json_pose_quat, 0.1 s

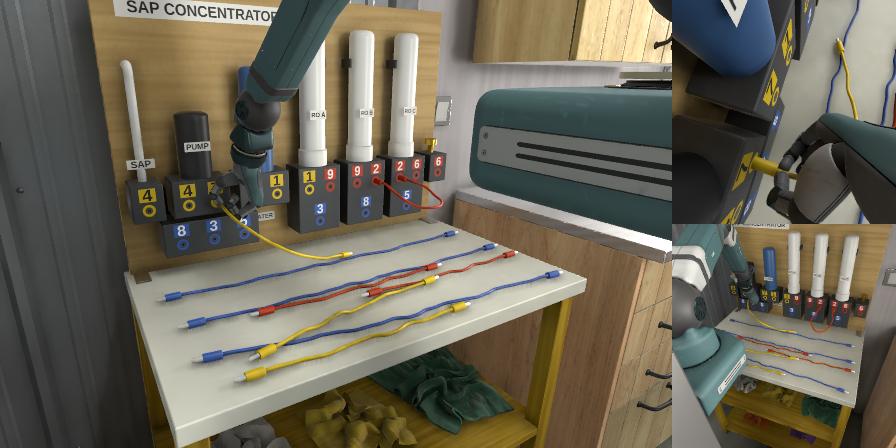R 718 248 146, 50 64 -58, -6 -64 -76, 0, tips 17 36 105, 19 52 107, 7 44 68. Camera -135 479 404, 82 -48 -32, -51 -86 1
{"arm": {"position": [0.718, 0.248, 0.146], "rotation": [0.400, -0.878, 0.138, -0.223], "gripper": 0.000, "thumb": [0.017, 0.036, 0.105], "index": [0.019, 0.052, 0.107], "middle": [0.007, 0.044, 0.068]}}

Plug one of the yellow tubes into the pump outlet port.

{"arm": {"position": [0.721, 0.249, 0.147], "rotation": [0.402, -0.877, 0.137, -0.225], "thumb": [0.018, 0.044, 0.101], "index": [0.021, 0.042, 0.102], "middle": [0.007, 0.044, 0.066]}}
